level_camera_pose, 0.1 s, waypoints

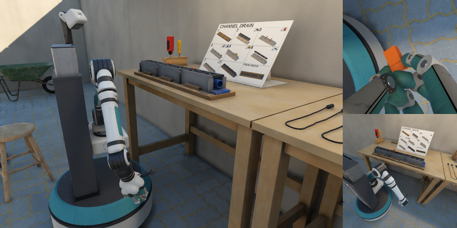R -147 682 810, 21 94 28, -56 35 -75, 18, tips 0 29 97, 15 -4 150, 5 -10 114, -6 -9 116, -16 -5 151. Base. Camera 1100, 0 34 94, 100 1 0
R463670452521594528444535425018t500500500i500500500m500500500r500500500l500500500 B500500500

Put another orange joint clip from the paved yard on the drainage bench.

R463660452522593529444537426018t500499503i493500498m491499492r509499492l508501497 B500500499
